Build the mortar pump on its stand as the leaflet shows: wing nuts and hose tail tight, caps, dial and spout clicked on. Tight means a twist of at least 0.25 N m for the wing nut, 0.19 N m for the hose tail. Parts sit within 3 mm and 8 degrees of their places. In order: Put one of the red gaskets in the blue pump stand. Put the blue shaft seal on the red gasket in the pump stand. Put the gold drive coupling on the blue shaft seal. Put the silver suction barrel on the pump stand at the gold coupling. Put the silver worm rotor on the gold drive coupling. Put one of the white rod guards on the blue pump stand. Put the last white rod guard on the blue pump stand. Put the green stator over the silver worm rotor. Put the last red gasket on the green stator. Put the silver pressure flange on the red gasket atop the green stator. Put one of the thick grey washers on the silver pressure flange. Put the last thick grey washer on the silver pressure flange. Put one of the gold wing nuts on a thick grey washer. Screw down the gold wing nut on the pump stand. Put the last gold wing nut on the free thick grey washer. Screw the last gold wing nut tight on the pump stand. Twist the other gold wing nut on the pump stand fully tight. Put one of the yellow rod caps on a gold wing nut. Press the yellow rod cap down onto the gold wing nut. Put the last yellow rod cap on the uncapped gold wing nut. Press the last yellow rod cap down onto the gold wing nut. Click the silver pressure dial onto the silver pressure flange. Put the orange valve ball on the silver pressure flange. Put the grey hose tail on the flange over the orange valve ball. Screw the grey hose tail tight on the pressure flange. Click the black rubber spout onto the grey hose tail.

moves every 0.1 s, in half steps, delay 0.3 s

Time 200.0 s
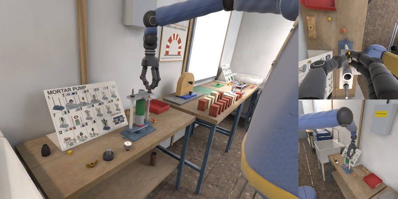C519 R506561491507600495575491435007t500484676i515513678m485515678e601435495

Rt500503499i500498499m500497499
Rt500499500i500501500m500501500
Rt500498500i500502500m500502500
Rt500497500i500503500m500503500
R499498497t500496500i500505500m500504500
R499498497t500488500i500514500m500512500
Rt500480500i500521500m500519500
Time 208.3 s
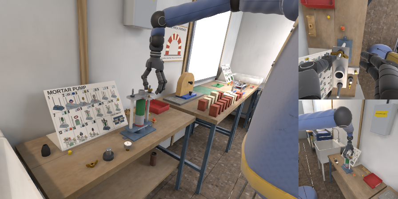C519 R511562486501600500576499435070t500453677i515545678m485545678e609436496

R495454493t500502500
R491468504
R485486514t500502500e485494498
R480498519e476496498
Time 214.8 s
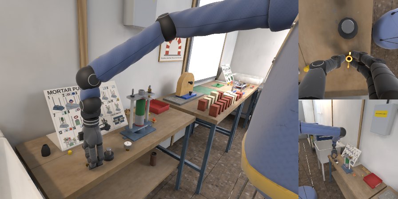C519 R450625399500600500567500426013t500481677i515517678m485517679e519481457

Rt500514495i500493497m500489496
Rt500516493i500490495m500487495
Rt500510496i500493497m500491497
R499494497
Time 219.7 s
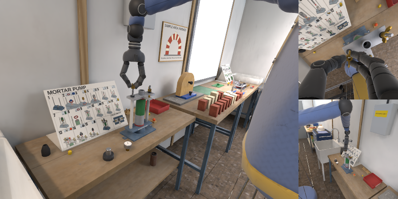C519 R483554464501600497595500530009t500483676i515514678m485515679e578420486

hold
hold
R499496497
R499500497
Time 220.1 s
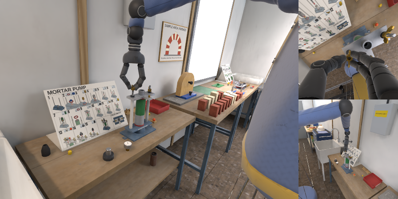C519 R483555464501600497595500530009t500483676i515514678m485515679e578421486

R499512497
R499524497
R502524497
R502516497
hold
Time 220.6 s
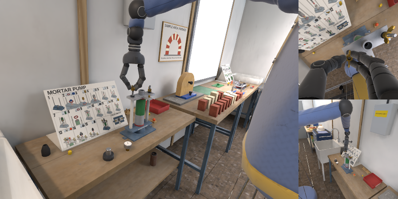C519 R483557464501600497595500530009t500483676i515514678m485515679e577422487

hold
R500496496
hold
R499498497
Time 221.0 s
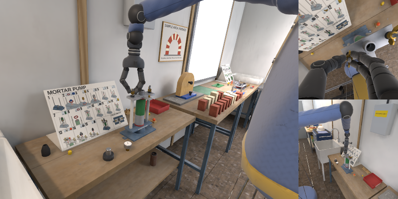C519 R483561464501600497595500530009t500483676i515514678m485515679e576424487

R501500498
R501504498
R499504497
R499496497t500511495i500493497m500489496
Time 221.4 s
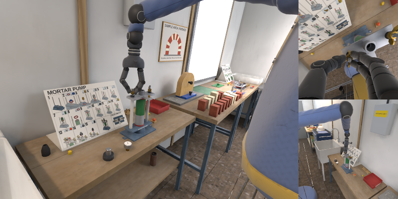C519 R483561464501600497595500530009t500483676i515514678m485515679e576424487

Rt500512495i500492497
hold
hold
hold
hold
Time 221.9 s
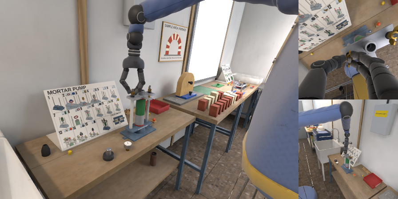C519 R483562464501600497596500530008t500484676i515514678m485515679e576425487

R501496498500538500500i500491497m500488496
R501496498500574500500t500514494i500490496m500487495
R501496498500588500500e516526512
R501496498500588500500
R501496498500588500500
R501496498501582498500
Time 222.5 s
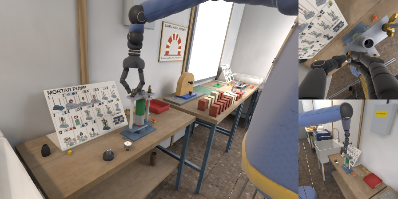C519 R483562464500600496600500503008t500484676i515514678m485515679e578428489

R501496498501554498500
hold
hold
hold
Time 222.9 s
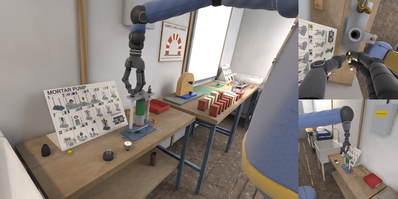C519 R483562465498600497585500448008t500484676i515513678m485515679e581433491

Rt500507497i500496498m500493497
Rt500501500i500499500m500499500
Rt500498500i500501500m500501500
Rt500497500i500502500m500503500
Rt500496500i500504500m500504500
Rt500493500i500509500m500509499
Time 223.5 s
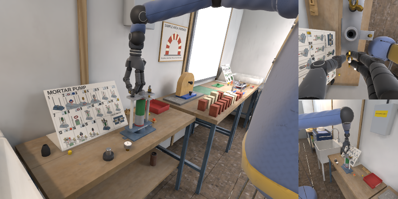C519 R483561465498600497576499435010t500483677i515515678m485516679e582434491

Rt500485500i500519500m500516499
Rt500479500i500523500m500521499
Rt500480500i500521500m500520500
Rt500487500
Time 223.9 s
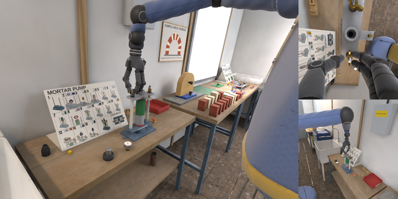C519 R483561465498600497576499435023t500476677i515521678m485523678e582433491

hold
hold
hold
hold
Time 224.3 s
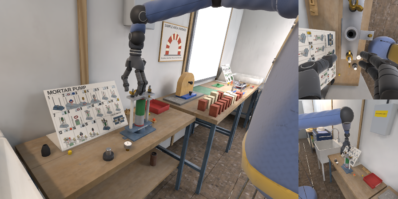C519 R483561465498600497576499435067t500454677i515544678m485544678e582433491

R510498487503500499500
R527496472505500498500e503494499
R540494474505500498500e513490501
R541494493
R536496505
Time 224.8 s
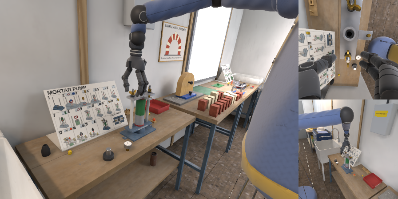C519 R485562463499600498576500435069t500453677i515545678m485545678e582433491

R538498498
R535500483
R529498468
R516498461
